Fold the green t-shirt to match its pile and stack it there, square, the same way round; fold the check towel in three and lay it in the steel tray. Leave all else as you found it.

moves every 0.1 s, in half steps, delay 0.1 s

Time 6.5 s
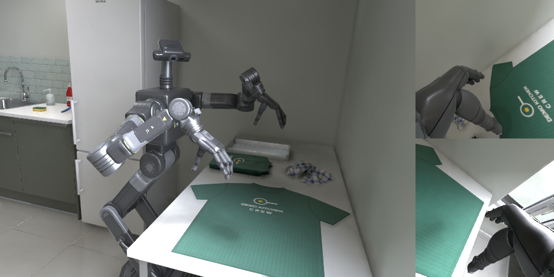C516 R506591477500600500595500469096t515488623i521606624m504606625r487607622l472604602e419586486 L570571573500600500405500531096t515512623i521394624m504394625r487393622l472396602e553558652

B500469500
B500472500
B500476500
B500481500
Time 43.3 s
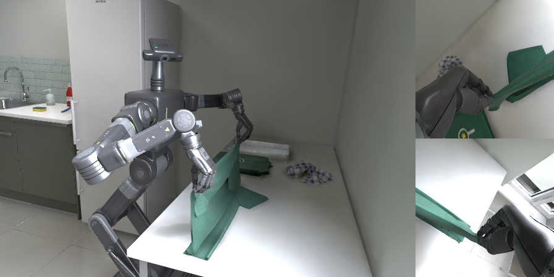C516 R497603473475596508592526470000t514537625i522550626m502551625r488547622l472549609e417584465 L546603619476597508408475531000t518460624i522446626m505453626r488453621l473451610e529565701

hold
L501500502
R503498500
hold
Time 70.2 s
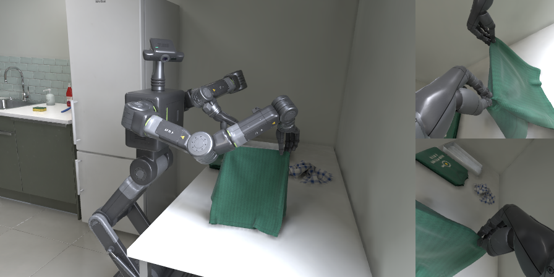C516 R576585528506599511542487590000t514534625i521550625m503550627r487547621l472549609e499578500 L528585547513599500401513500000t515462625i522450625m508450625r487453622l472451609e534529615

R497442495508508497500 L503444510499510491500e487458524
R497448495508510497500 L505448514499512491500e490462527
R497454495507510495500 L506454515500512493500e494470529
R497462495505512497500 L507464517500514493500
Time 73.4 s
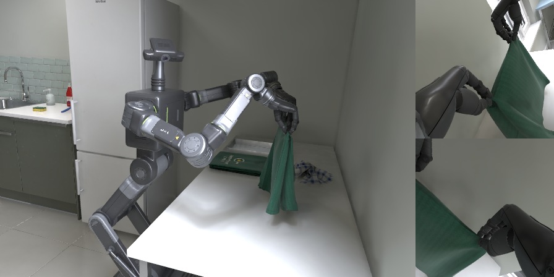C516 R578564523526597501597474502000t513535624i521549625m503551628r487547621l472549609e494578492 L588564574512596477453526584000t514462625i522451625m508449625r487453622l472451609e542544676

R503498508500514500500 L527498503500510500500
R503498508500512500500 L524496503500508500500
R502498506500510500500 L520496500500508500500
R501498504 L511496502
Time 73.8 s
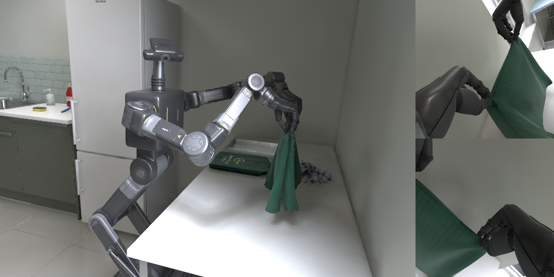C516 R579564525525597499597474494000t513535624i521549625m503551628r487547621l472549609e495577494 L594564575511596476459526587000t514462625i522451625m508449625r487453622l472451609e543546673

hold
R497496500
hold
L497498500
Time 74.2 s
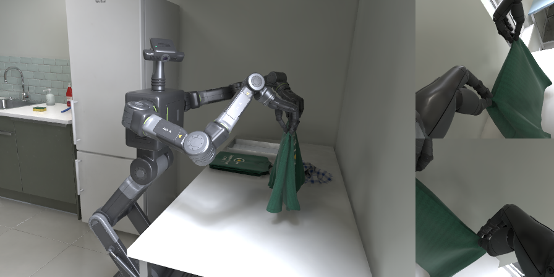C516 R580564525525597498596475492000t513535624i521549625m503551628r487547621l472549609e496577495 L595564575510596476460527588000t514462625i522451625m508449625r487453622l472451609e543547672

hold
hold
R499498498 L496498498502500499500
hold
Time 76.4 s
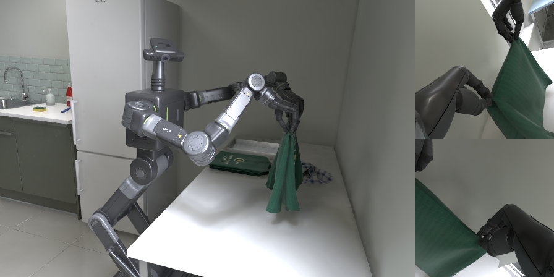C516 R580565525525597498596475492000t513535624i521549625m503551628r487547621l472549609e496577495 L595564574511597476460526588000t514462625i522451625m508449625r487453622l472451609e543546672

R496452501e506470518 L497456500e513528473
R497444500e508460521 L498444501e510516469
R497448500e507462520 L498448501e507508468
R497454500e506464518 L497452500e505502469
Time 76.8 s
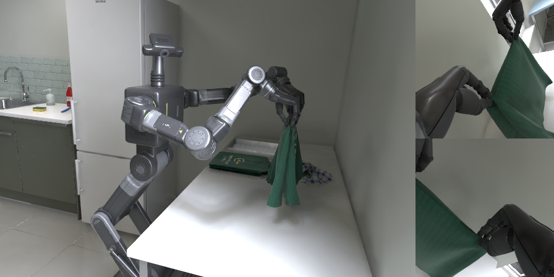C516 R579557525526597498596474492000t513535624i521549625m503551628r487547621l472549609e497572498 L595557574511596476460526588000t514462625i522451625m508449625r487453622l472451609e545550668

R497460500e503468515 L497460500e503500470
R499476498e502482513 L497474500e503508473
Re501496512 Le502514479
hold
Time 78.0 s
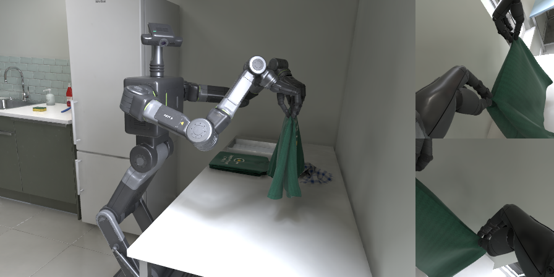C516 R580550525525597498596475492000t513535624i521549625m503551628r487547621l472549609e498567501 L595549574511597476460526588000t514462625i522451625m508449625r487453622l472451609e546552661

hold
R498496494498504497500 L504498492497502500500
R501496484499508491500 L518498480493504497500
R504498478499510488500 L528500467490508497500
R505500472499512488500 L533500464489510495500
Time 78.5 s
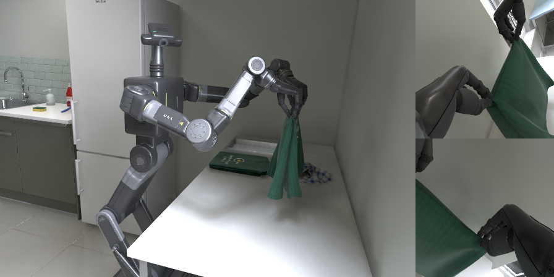C516 R580549524528596497596472491000t513535624i521549625m503551628r487547621l472549609e497567501 L596549573511596474461528588000t514462625i522451625m508449625r487453622l472451609e546553659

R502500472499512488500 L534502461489510495500
R501504474497512490500 L535502463488510494500
R501504477496512488500 L532504462488510494500
R499506478496514488500t508541478 L532506465489510495500
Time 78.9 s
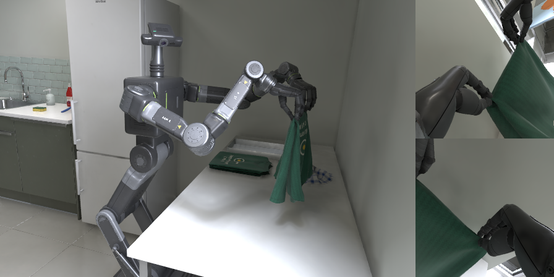C516 R582550518535593493592464483000t512535624i521549625m503551628r487547621l472549609e495570499 L605550564511593466469536588000t514462625i522451625m508449625r487453622l472451609e547553651

R499510481499514488500 L530508466489510495500
R497512482497512490500 L529510465489510495500
R497514485497512490500 L526512467490510497500
R496514488497512492500 L522514469492510499500
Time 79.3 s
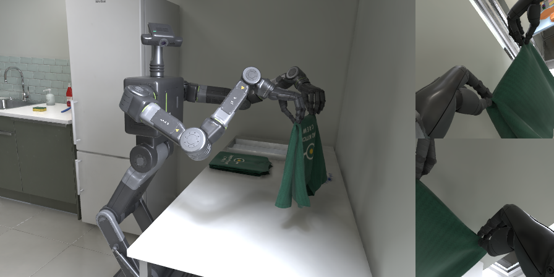C516 R582553513541590488587457475000t512535624i521549625m503551628r487547621l472549609e492574498 L611553556511590458477543587000t514462625i522451625m508449625r487453622l472451609e547552642

R494516492497512492500 L519516474493508497500
R493518493497510492500 L515518477492508496500
R492520496498508494500 L512522482493506497500
R493524497499508496500 L510524486494506499500
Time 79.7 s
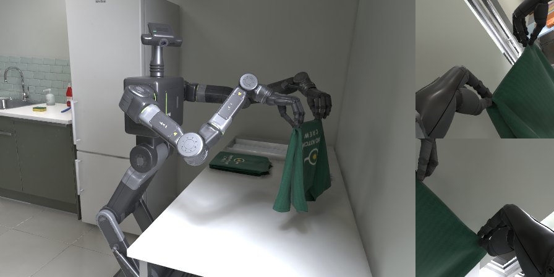C516 R582556511545588483582452470000t512535624i521549625m503551628r487547621l472549609e490579497 L615557551509588453483548586000t514462625i522451625m508449625r487453622l472451609e545549632

R494524499498506497500 L506524488496504498500
R494528499499504498500 L503526493
R492530503500504500500 L497530500499502498500
R488534511501502502500 L489534508503502500500
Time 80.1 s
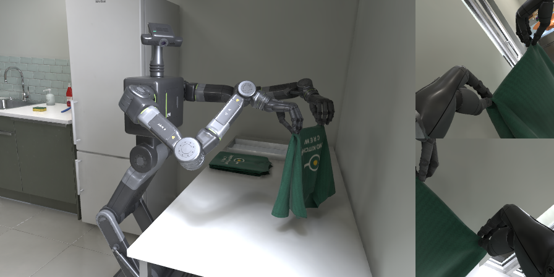C516 R581561510546587481580450467000t512535624i521549625m503551628r487547621l472549609e487583497 L617561548509587451485550585000t514462625i522451625m508449625r487453622l472451609e544546626

R482538520501500504500 L478538518506500501500
R474542526502500506500 L471542528506500501500
R466540532503500508500 L464542536507500503500
R461536535503500508500e487520502 L460538536508500501500
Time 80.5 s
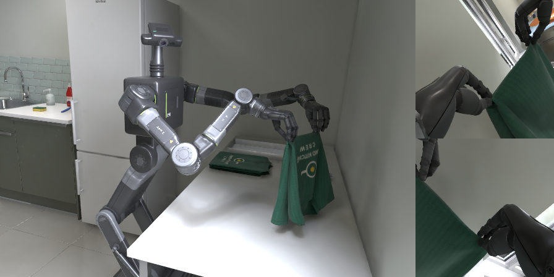C516 R577570514543588482581453466000t512535624i521549625m503551628r487547621l472549609e485588498 L614570551508588454486547587000t514462625i522451625m508449625r487453622l472451609e545556632

R461534538503500508500 L457534536508500501500e498548563
R460532536503500508500 L455532537508500501500
R460532536503500508500 L458532537507500503500
R460534536503500508500 L460534536507500503500
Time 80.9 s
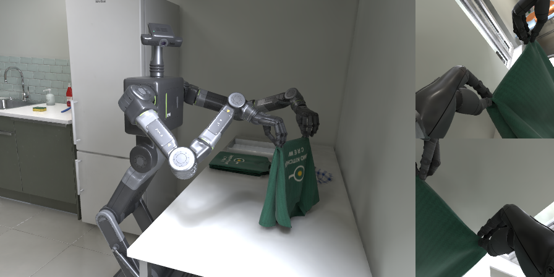C516 R570577521539591483584458465000t512535624i521549625m503551628r487547621l472549609e482592499 L606578559507591459485542590000t514462625i522451625m508449625r487453622l472451609e544567645

R462538537503500508500 L461538535507500503500
R463540534503500508500 L463538534507502500500
R463540534503500508500 L462540532506502501500
R463542534503500508500 L462540532506500501500
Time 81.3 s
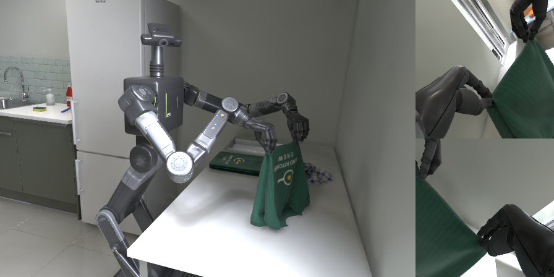C516 R563586528534593485586462465000t512535624i521549625m503551628r487547621l472549609e479598501 L598586566507593463485538591000t514462625i522451625m508449625r487453622l472451609e542575655

R464542533502500506500 L463542534507500503500
R463544534502500506500 L463544534507500503500
R462544532502500506500 L462544532506500501500
R463544531502500506500 L463544531506500501500
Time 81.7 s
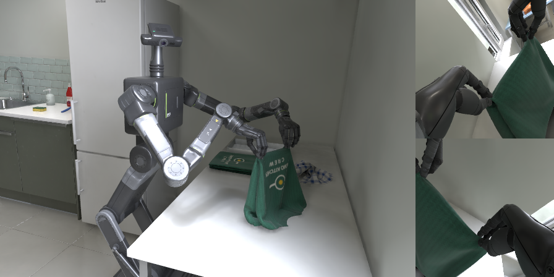C516 R556594535531594487587467464000t512535624i521549625m503551628r487547621l472549609e475603504 L591595572505594467484534593000t514462625i522451625m508449625r487453622l472451609e538581664

R471534525 L471532525
L485516513
hold
hold
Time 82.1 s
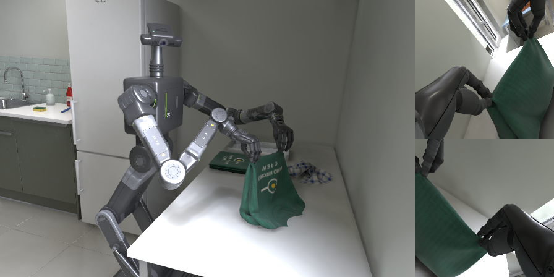C516 R551600539529595487588469464000t512535624i521549625m503551628r487547621l472549609e471607506 L587600577505595469484532593000t514462625i522451625m509449625r487453622l472451609e534585670

R498498497 L499498498
hold
hold
hold
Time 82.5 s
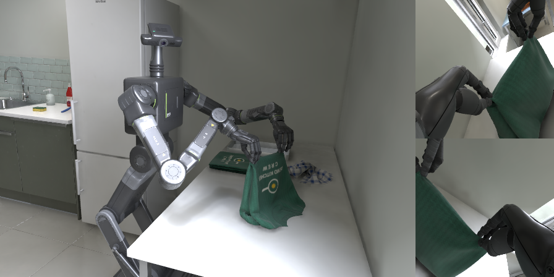C516 R551600539528595487588469464000t512535624i521549625m503551628r487547621l472549609e471607506 L587601576505595469484532593000t514462625i522451625m509449625r487453622l472451609e535585670

hold
hold
hold
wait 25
R485516513501500502500e490506500 L484516512503500500500
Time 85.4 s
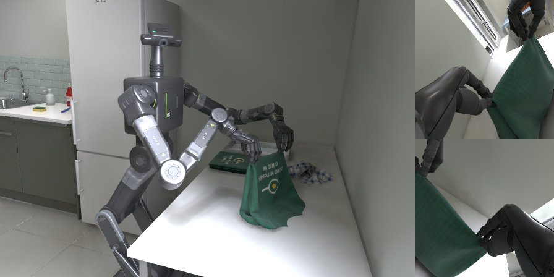C516 R551600539528595487588469464000t512535624i521549625m503551628r487547621l472549609e471607506 L587601577505595469484532593000t514462625i522451625m509449625r487453622l472451609e535585670

R471534525502500503500e482516506 L470534524506500501500
R462546532502500503500e474524511 L462546532506500501500
R462546532502500503500e473524514 L462544532504502499500
R464544533503500505500 L464544533506500501500
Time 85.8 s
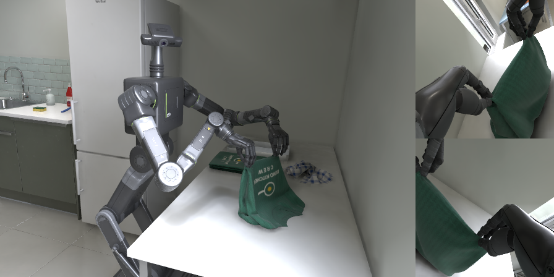C516 R546607544527596488588471463000t512535624i521549625m503551628r487547621l472549609e468610507 L582607581505596471484529594000t514462625i522451625m509449625r487453622l472451609e532587675

R466544532502500506500 L466544532506500501500
R465544530502500506500 L465544530506500501500
R465544530501500504500 L465542530
R465544530502500503500 L465542530506500501500
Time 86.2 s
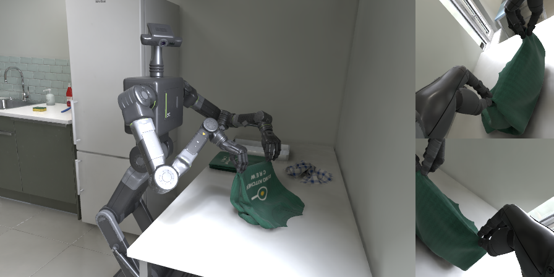C516 R540616550523597490589474463000t512535624i521549625m503551628r487547621l472549609e463614510 L576616588504597475484526595000t514462625i522451625m509449625r487453622l472451609e526590682

R465544530503500505500 L465544530506500501500
R467544529502500506500 L465544527506500501500
R468542528502500506500e478512511 L467544526506500501500
R468542528502500506500 L470542527506500501500
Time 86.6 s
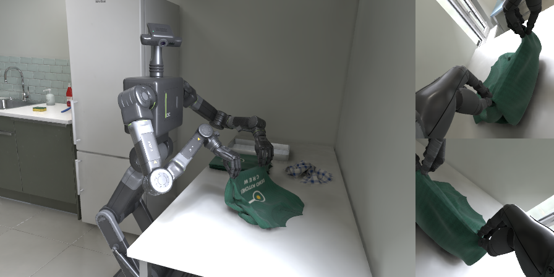C516 R533625556520597491590478463000t512535624i521549625m503551628r487547621l472549609e457618513 L569625594504597478484522596000t514462625i522451625m509449625r487453622l472451609e521592689

R469542525503500505500 L469540525506500501500
R469544525503500505500 L469542525506500501500
R469542525502500503500 L469540525506500501500e481496526
R471538525501500504500 L471540525
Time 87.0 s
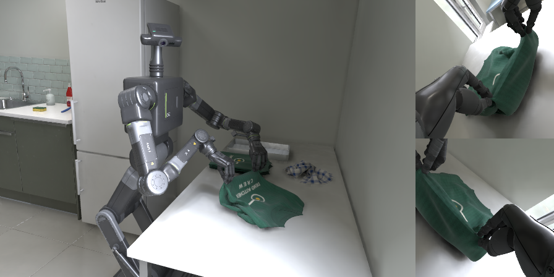C516 R527634562517598493591481462000t512535624i521549625m503551628r487547621l472549609e452620516 L563634599503598481484519597000t514462625i522451625m509449625r487453622l472451609e516593694

R473536524501500504500 L473536524504500502500
R473536524 L470536524504502502500
R472534523502500503500 L472534523
R472532523 L472532523503500500500
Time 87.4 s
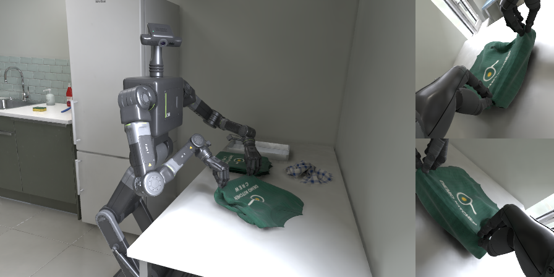C516 R522641567515599493591483462000t512535624i521549625m503551628r487547621l472549609e448623519 L558642604502599484484516597000t514462625i522451625m509449625r487453622l472451609e512592698

R474530521e485506506 L475530523
R474528521501500502500 L475526520503500500500
R475528520 L475526520503500500500
R475524520 L475524520
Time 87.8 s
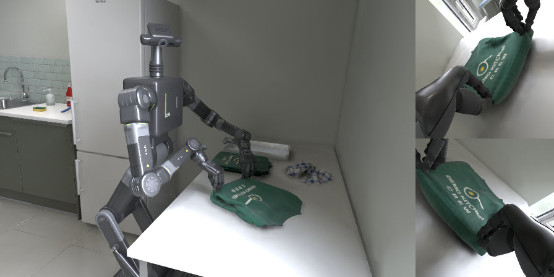C516 R517648572514599494591485462000t512535624i521549625m503551628r487547621l472549609e444624520 L553648609502599485484515598000t514462625i522451625m509449625r487453622l472451609e507592702

R477522519501500502500 L478522521
R477520519 L478520521
R477518519 L478518518
R478516518 L478516518
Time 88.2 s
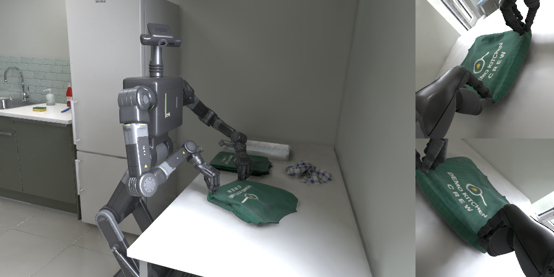C516 R512652576513599494591486462000t512535624i521549625m503551628r487547621l472549609e441625523 L548652613502599486484515598000t514462625i522451625m509449625r487453622l472451609e504591706

R480514517 L480514517
R480514517 L482512516
R483510514 L483510514
R490506507 L490506510
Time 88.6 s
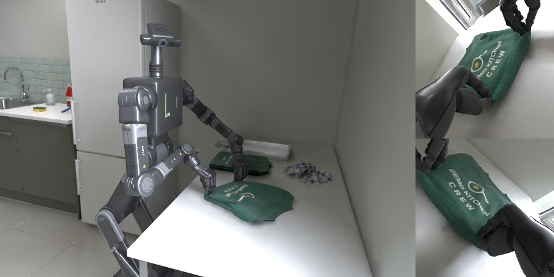C516 R508655580513599494591486462000t512535624i521549625m503551628r487547621l472549609e438626525 L544655617502599486484515598000t514462625i522451625m509449625r487453622l472451609e501590709

hold
R499500498
L500498497
hold
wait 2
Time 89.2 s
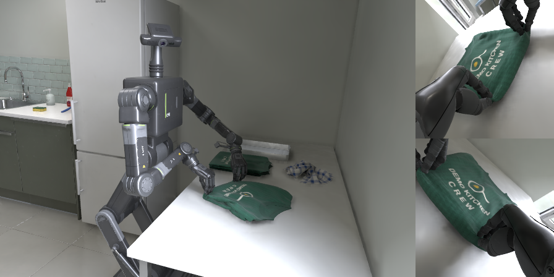C516 R507656580513599494591486462000t512535624i521549625m503551628r487547621l472549609e437627526 L543656618502599486484515598000t514462625i522451625m509449625r487453622l472451609e500589710

R502502499 L502500499
R503502498
hold
R500500497
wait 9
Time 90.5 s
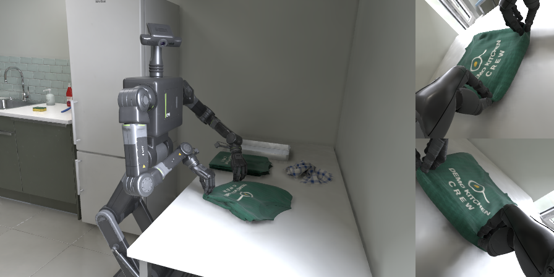C516 R508656580513599494591486462000t512535624i521549625m503551628r487547621l472549609e437627526 L543656618502599486484515598000t514462625i522451625m509449625r487453622l472451609e500589710

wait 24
Rt508540480i497477488m502485491 Lt506460478i496523488m496512494
Rt506528488i499490495m501496495r499509502l497508502 L500498497t504474488i498510495m496503497r499491501l498492502
Rt503499499i500514502m500514499r499521502l497521503 Lt502505499i500486501m498484500r499480502l497480503
Rt502478501i500530501m499528499r499530501l500533500 Lt502527501i500470501m501471501r499469501l500468500
Rt502471501i499530499m500530499r500527499 Lt503533501i500469500m501477500r500473499
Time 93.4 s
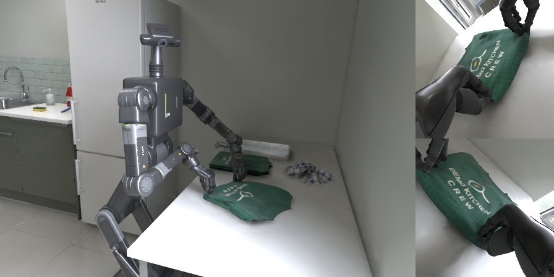C516 R508656580513599494591486462002t513538623i522553626m504555627r487556623l469557611e437627526 L543656618502599486484514598000t512459623i521448626m503444625r487445623l470442611e500589710

R500498497i499521498m501520498r501516498 Li499477498m501483499r501484498l502486498
Rt500490499m501507499r501508499l502506499 Lt500510499i499491499m500492499r501492499l502493498
Ri500503500m500501500 Ll501496499
hold
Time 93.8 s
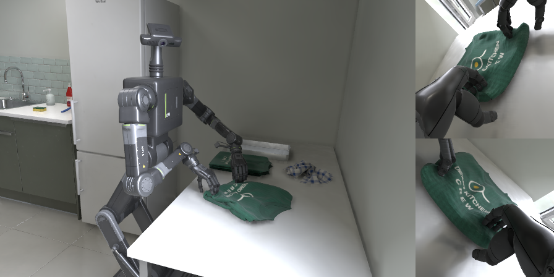C516 R508656580513599494591486462058t515510624i521582625m504583625r487582622l472584610e437627526 L543656618502599486484514598057t515490624i521417625m504418625r487418622l472417610e500589710

Rt500501500
hold
L500498497
R502496499 L500496497
L500494497
R500494497
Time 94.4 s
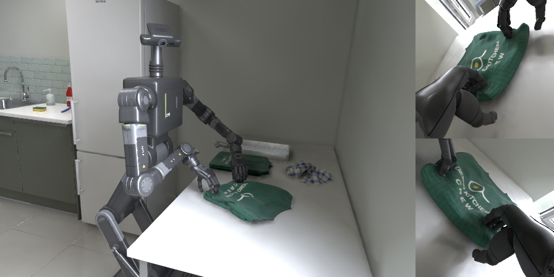C516 R508656580513599494591486462057t515511624i521583626m504583626r487583622l473585610e437627526 L543656618502599486484514598058t515490624i521417626m504417625r487417622l473415609e500589710

R499494498 L502494499
R499492498e508498497 L502492499
R499490498 L500488500
R499486498 L497486500
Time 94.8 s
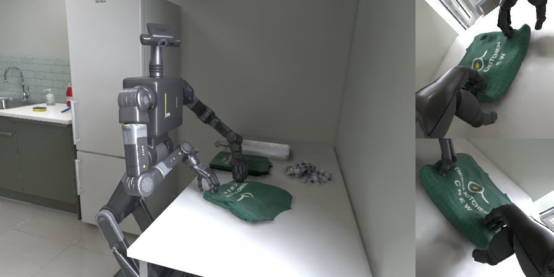C516 R508655580513599494591486462057t515511624i521583626m504583626r487583622l473585610e438627526 L543654618502599486484515598058t515490624i521417626m504417625r487417622l473415609e500588710

R497482500 L498484501
R497478500 L498480501
R499476498500496503500 L500476500503496500500
R501474494501492504500 L500472497504492499500
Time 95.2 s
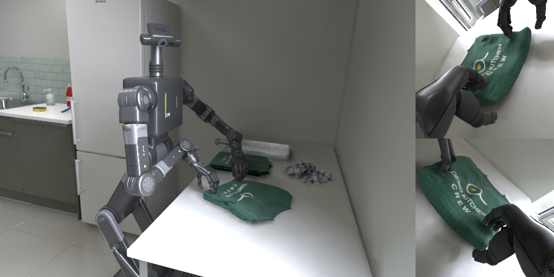C516 R507651581513599494591486462057t515511624i521583626m504583626r487583622l473585610e438626526 L543651618502599486484514598058t515490624i521417626m504417625r487416622l473415609e500587711

R508470487502490506500 L504470492506486501500
R515468480502486506500 L508468487507484503500
R525466470503484508500 L510466480508482504500
R533462460501484509500 L514462478510482503500
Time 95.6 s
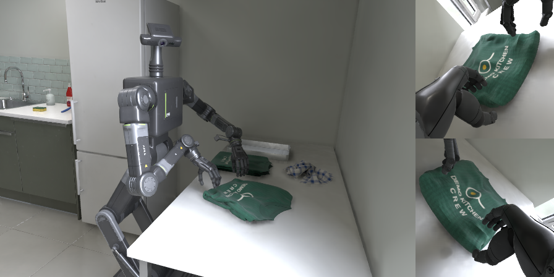C516 R509645578509599496595490469057t515511624i521583626m504583626r487583622l473585610e441626524 L544645617502599490474510596058t515490624i521417626m504417625r487416622l473415609e501585712

R540458452503486510500e538480460 L517458473510480503500
R543456447503484510500e542476455 L521454470510480503500
R549454441503484508500e541472451 L523452467510480503500
R549454441503486508500 L521454468510482503500
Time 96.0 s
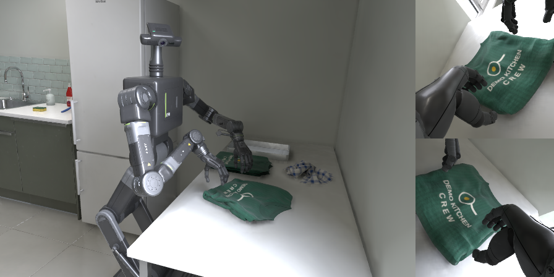C516 R516637569503600498598497480057t515511624i521583626m504583626r487583622l473585610e448622516 L548637613501600497462504592058t515490624i521417626m504417625r487416622l473415609e505588707

R533468460 L513468476
R515486480501496502500
R500498497 L499498498500500500500
hold
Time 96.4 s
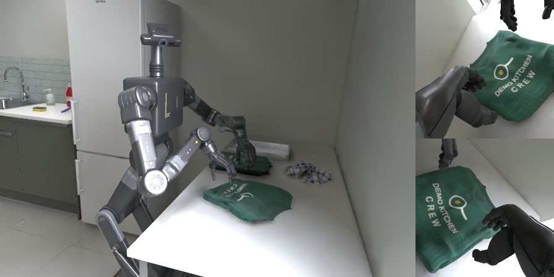C516 R522632562500600500599500485057t515511624i521583626m504583626r487584622l473585610e453618510 L550632609500600500456500590058t515490624i521417626m504417625r487416622l473415609e509591702

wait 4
L498498497
hold
hold
hold
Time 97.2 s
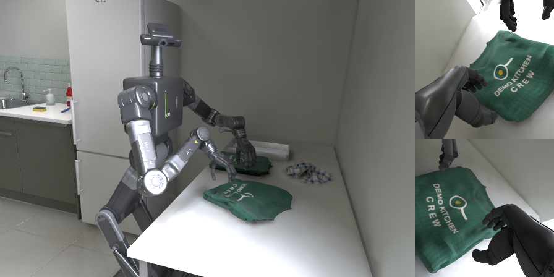C516 R522632562500600500599500485057t515511624i521583626m504583626r487584622l473585610e453618510 L550632609500600500456500590058t515490624i521417626m504417625r487416622l473415609e509591702

B496500500
B485500500
L497498500 B471500500
B457500500
B450500500
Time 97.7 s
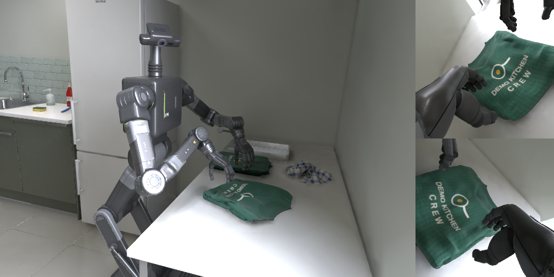C516 R518633564500600500599500485057t515511624i521583626m504583626r487584622l473585610e447618512 L546633610499600500456500590058t515490624i521417626m504417625r487416622l473415609e504591704

B450500500
B456500500
B468500500
B484500500
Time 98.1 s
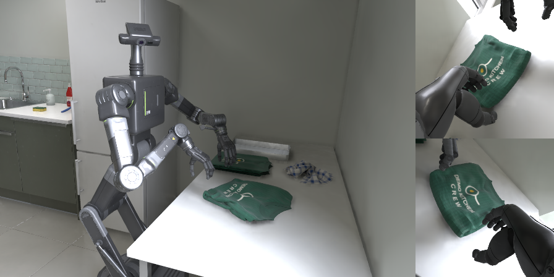C516 R496632571501600499599499485057t515511624i521583626m504583626r487584622l473585610e428618518 L524632618500600499456501590058t515490624i521417626m504417625r487416622l473415609e484591710

hold
hold
hold
hold
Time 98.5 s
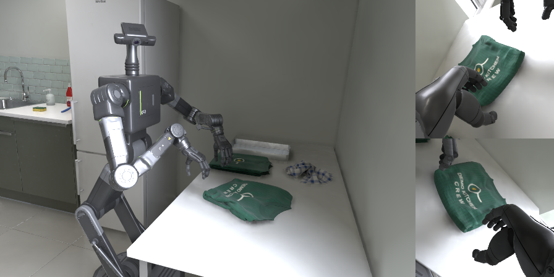C516 R494633572500600500599500485057t515511624i521583626m504583626r487584622l473585610e424618520 L522633618500600500456500590058t515490624i521417626m504417625r487416622l473415609e481591711

hold
hold
hold
hold
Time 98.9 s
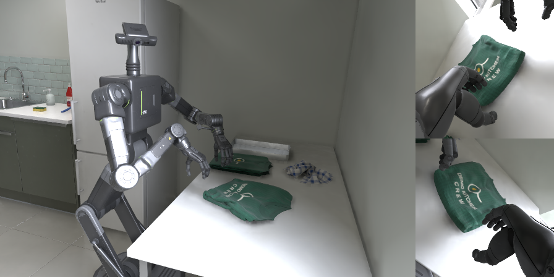C516 R493632572500600500599499485057t515511624i521583626m504583626r487584622l473585610e424618520 L521632618500600500456500590058t515490624i521417626m504417625r487416622l473415609e481591711

hold
R507500490500496500500 L497500492500494500500
R515498480500492500500 L493498487500488500500
R523498471500488497500 L492498481499482498500
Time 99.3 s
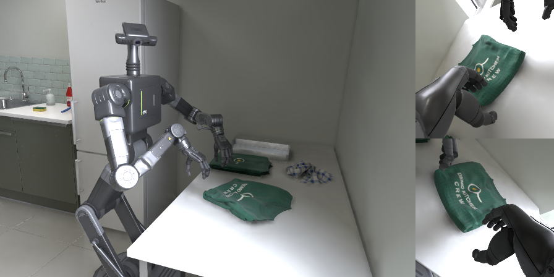C516 R494632572500600500599500486057t515511624i521583626m504583626r487584622l473585610e424618519 L521633618500600500455500589058t515490624i521417626m504417625r487416622l473415609e481591711

R527498469500486497500 L495498479499478498500
R532500465500486497500 L493500476499476498500
R532502462502484499500 L491502474499474498500
R536502462502482499500 L489504474502472499500
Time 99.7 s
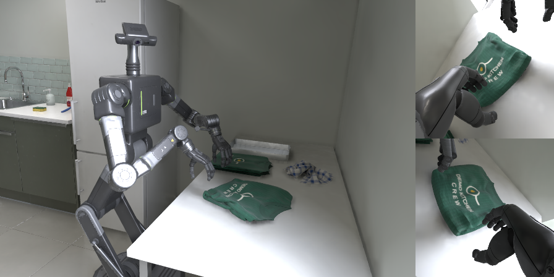C516 R499632566501600500600499495057t515511624i521583626m504583626r487584622l473585610e424615514 L520633614500600499443501582058t515490624i521417626m504417625r487416622l473415609e480596708

R538504460500480497500 L487504472502470499500
R540504459500480497500 L488506469500468497500
R540506459500480497500 L490508468499466498500
R543504457500480497500 L488508467499466498500
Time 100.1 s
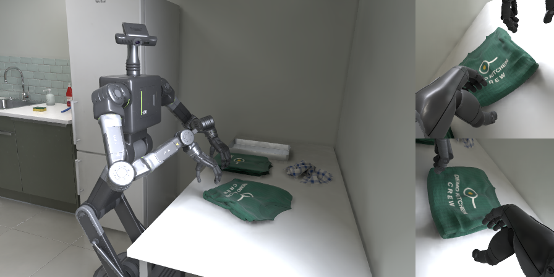C516 R507634558502600500600498508057t515511624i521583626m504583626r487584622l473585610e425611507 L518634609502600499427502569058t515490624i521417626m504417625r487416622l473415609e479603700

R544506459500478497500 L487508465499466498500
R545506460502476496500 L487510465500464497500
R546508462502476496500 L487510465500464497500
R546510462500478497500 L486512463499464498500
